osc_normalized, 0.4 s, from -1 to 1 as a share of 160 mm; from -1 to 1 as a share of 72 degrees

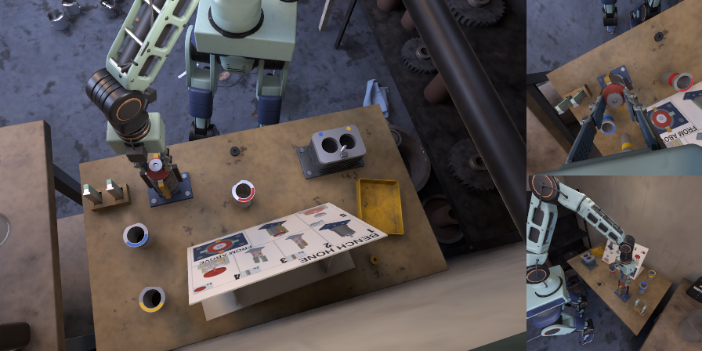R 463 -149 997, 1 0 -100, -15 99 0, 41. Base. Camera 755 72 1765, -35 4 -94, -7 100 7

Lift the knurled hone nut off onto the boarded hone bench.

[-0.002, 0.002, 0.003, 0.004, -0.001, -0.002, 0.62, 0.000, 0.000, 0.000]
